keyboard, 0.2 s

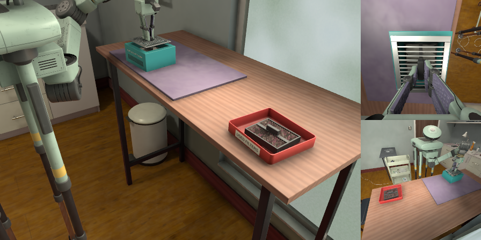R -140 376 1267, 0 100 -1, -80 0 -60, 14. Base. Camera 509, -1 54 84, 100 1 0

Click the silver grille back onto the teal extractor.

> a1 f9 x14
